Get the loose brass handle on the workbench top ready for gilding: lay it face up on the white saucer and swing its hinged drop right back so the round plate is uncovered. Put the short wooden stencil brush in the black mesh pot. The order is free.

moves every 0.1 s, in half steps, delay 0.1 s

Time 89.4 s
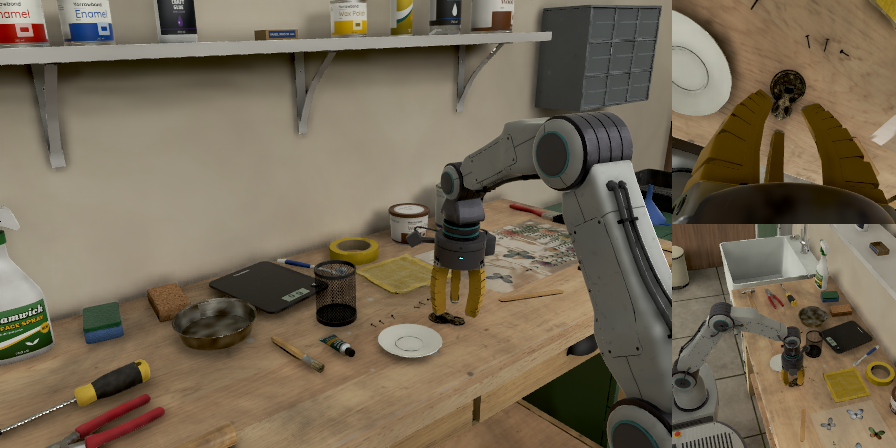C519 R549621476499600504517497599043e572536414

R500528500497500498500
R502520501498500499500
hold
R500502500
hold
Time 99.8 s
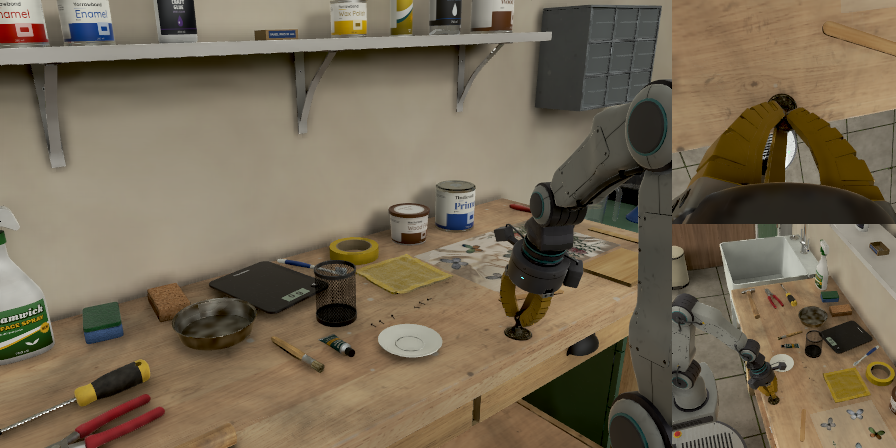C519 R575619463495594534575480563006e585525387

R497470501497498498500
R490452501494482494500
R482446499493464489500
R469462498496442484500
R460486498497424480500
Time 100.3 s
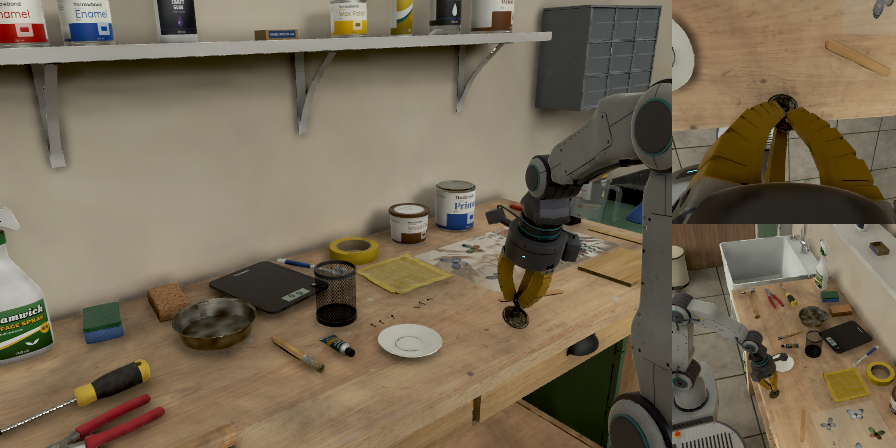C519 R573609462495595529561479577006e585524384

R455500498497416477500
R454502497496414479500
R452500496497412480500
R453500494499412481500
R455502495499414481500
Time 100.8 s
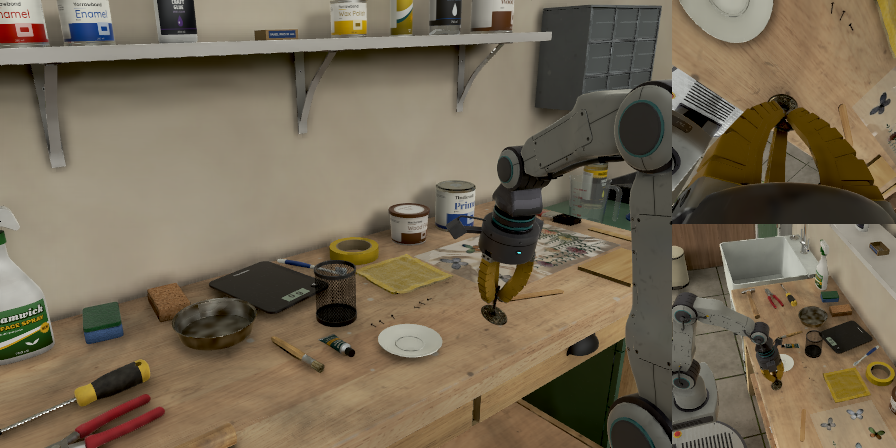C519 R562608461494597523484477596006e583525388

R455502495498414483500
R454502497498414483500
R454502497499412486500
R455500495499412486500
R455500495499412486500
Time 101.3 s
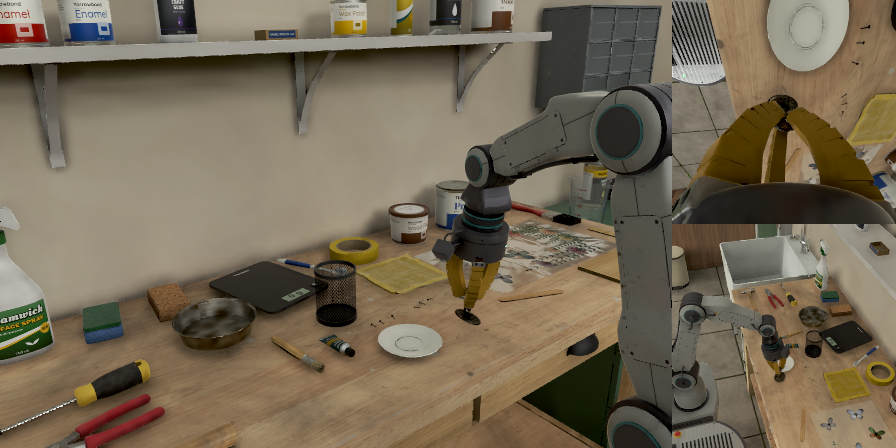C519 R550608460493599516417486554006e579526392

R455500495498412487500
R455502495498412487500
R456502496500412488500
R459502495499418490500
R474500497499448495500
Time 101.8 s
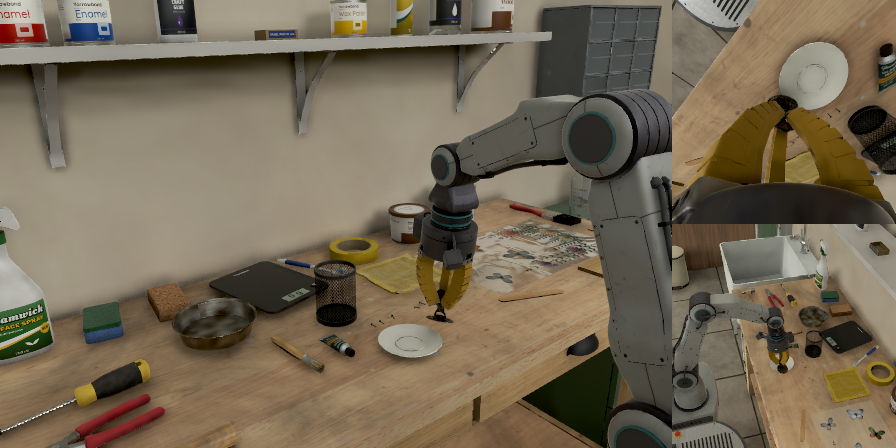C519 R538608459495599510403497477006e574528397

hold
R500500500500498500500
hold
R499500502500494500500
R484500500499464497500
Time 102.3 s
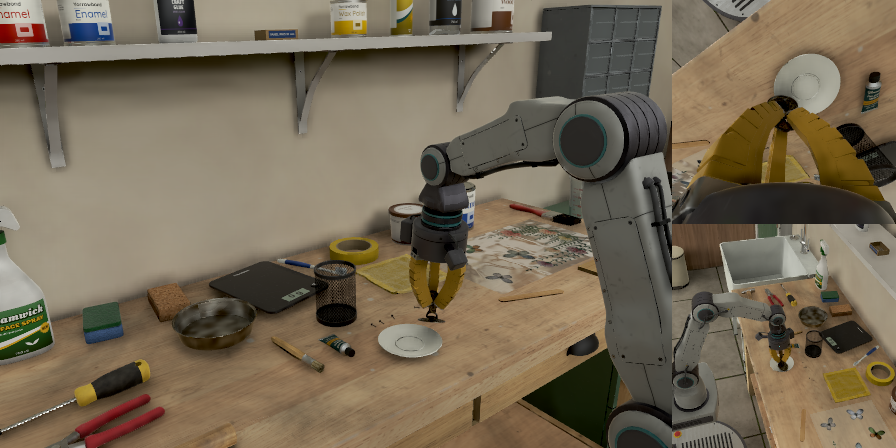C519 R536609458495600508408499462006e572529398

R467500497498432492500
R458502497496418491500
R460502498497420494500
R467500497498436496500
R479500497499456497500
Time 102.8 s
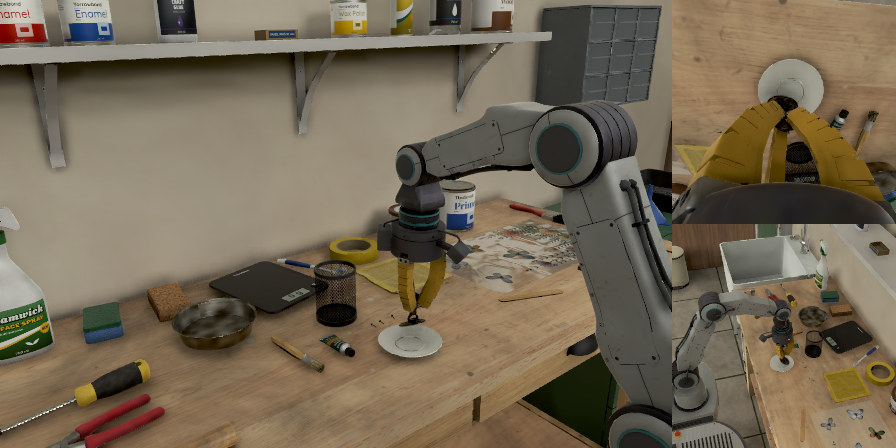C519 R527609457497600504447502416006e566532402

R489500499498476499500
hold
hold
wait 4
R503498502
hold
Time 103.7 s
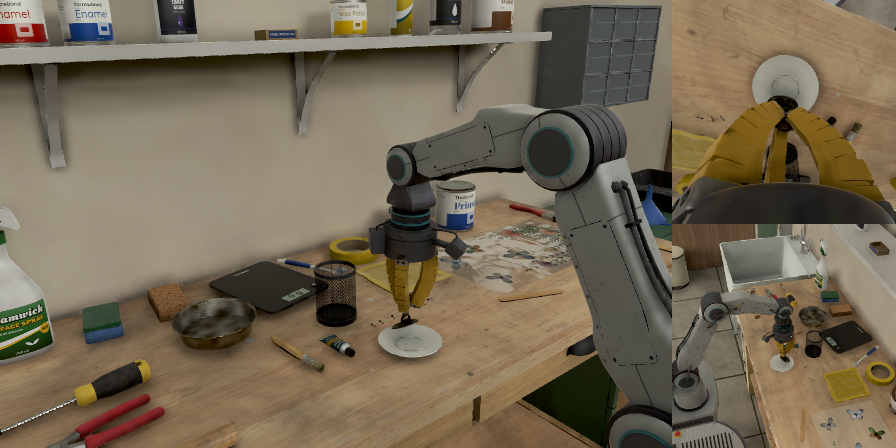C519 R525609457498600503460502408006e564533403

hold
R499500502500500500500
R500502500
R504514498502500501500
R506524494507500504500
R512528486515500511500
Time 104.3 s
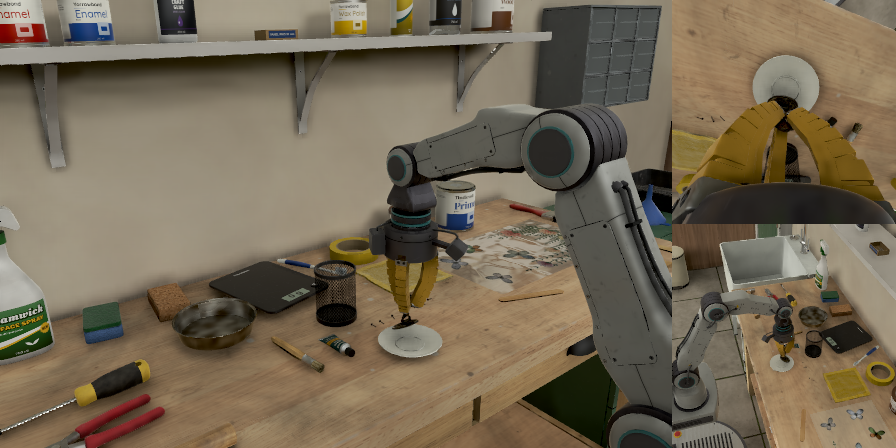C519 R525610457498600503460502408006e565533403

R517526478521500516500
R520522477526500519500
R515520481529500521500
R511516488529500521500
R507510492529500521500
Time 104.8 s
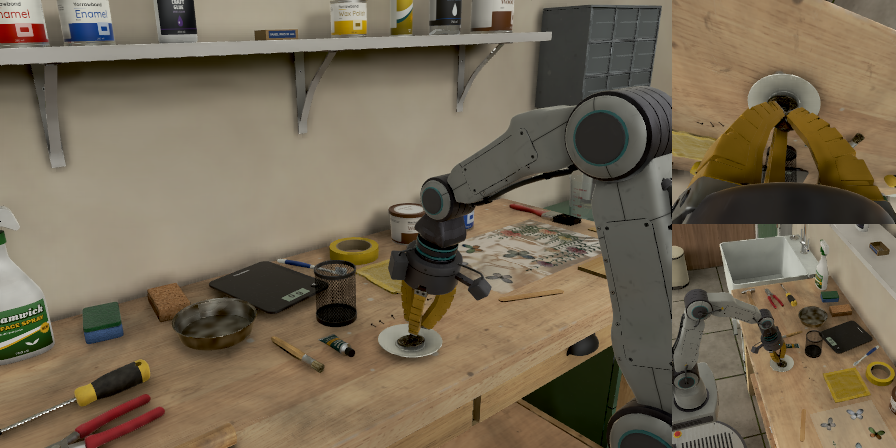C519 R529617452483596523459514410006e574527391

R505506496528500520500
R505504496522500517500
R503502499513500510500
hold
hold
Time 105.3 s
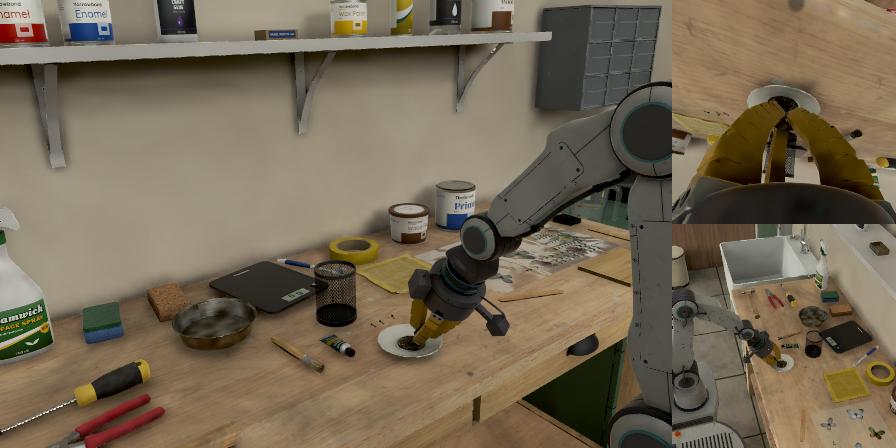C519 R530618450469585543455526415006e580525383

hold
hold
R500500500500500500516
hold
hold
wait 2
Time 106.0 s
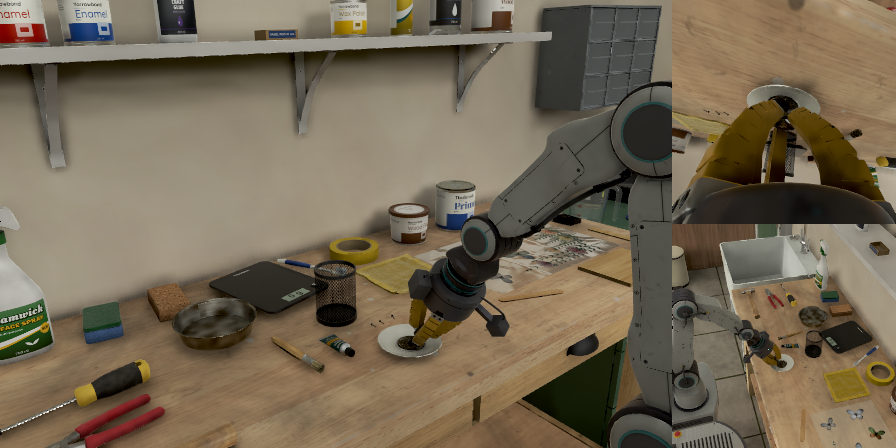C519 R530618450469585543455526415013e580525383

hold
hold
hold
R505504496
R510508490
R511510488
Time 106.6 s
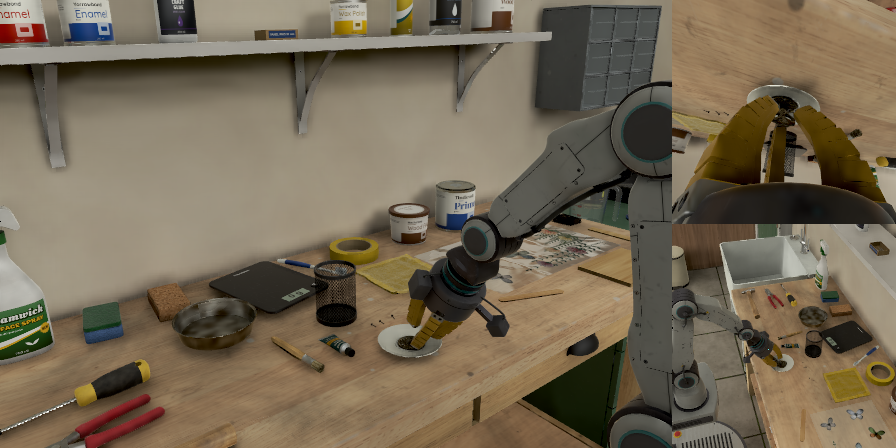C519 R530619450469585543455526415023e580525383

R511512488
R510514490
R510514490
R509512489
R510510487
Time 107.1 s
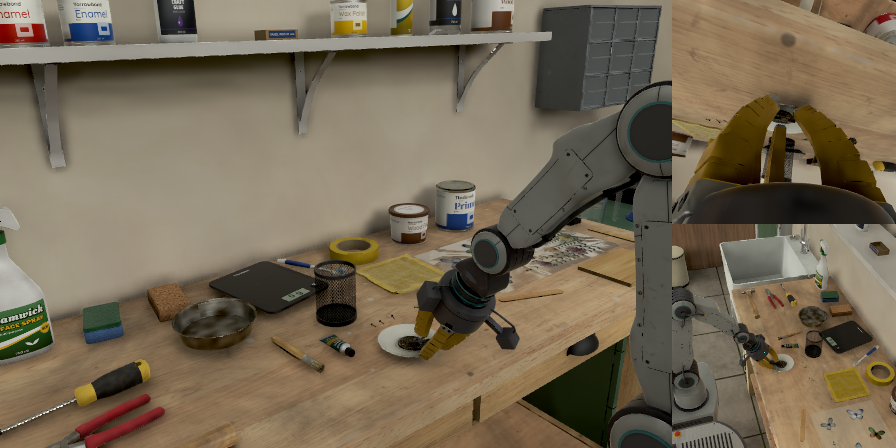C519 R533622446469585543455527415023e581524382

hold
R503502499
hold
hold
hold
R503484499500500500511
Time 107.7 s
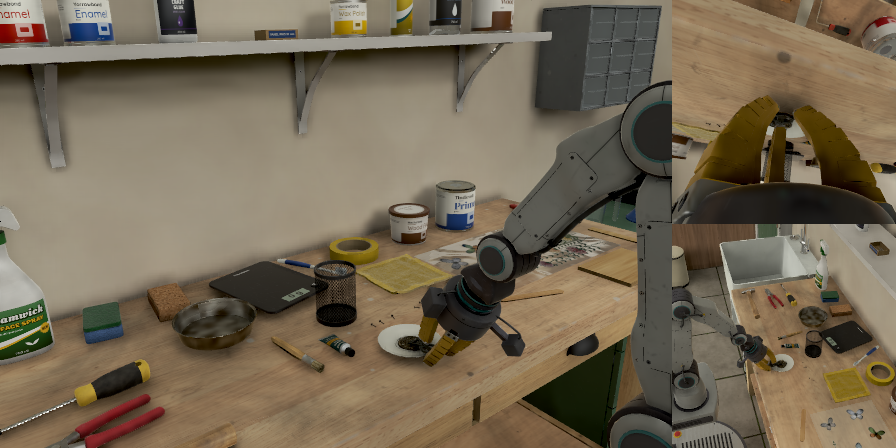C519 R534623444469585543455527415023e581524381

R502466497499502502500
R494448494494510506500
R480444498489520512500
R460458505485532519500
R445480512479542525500
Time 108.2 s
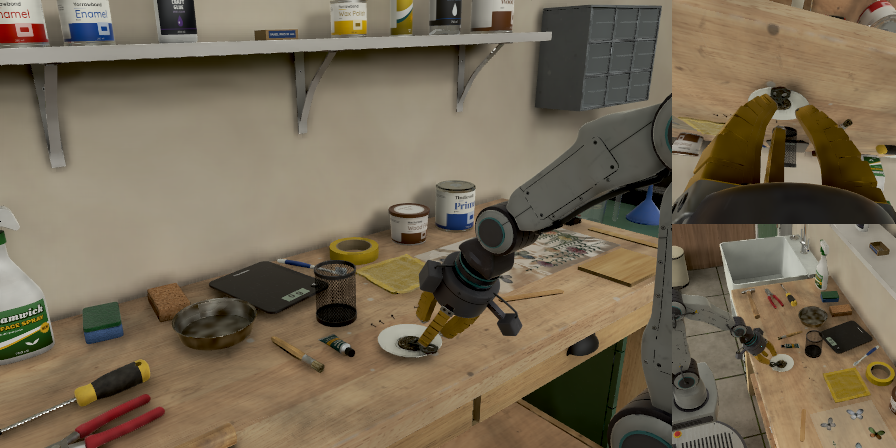C519 R532612444468585542445519419033e585524375

R437492515476546526500
R434494515474548526500
R437494515474548525500
R437494515474548525500
R437496515474550525500
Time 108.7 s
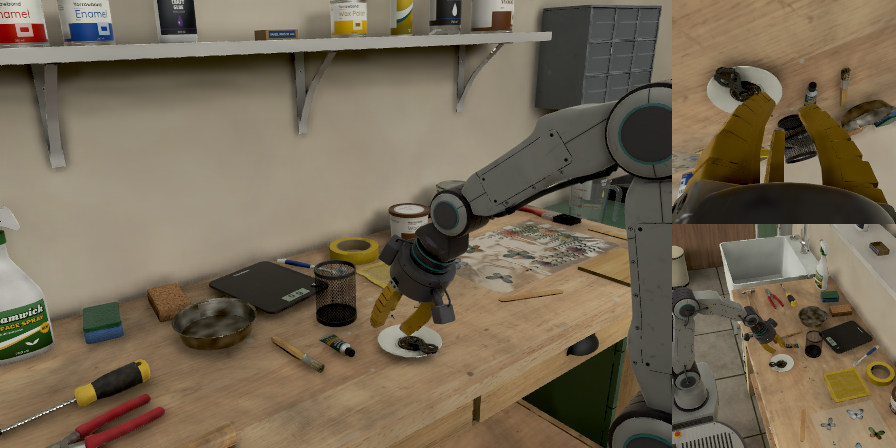C519 R515610448465586537415487449036e578525382

R438498515474550522500
R439498518473550519500
R440500521471550515500
R441504524471550511500
R442506525470550508500
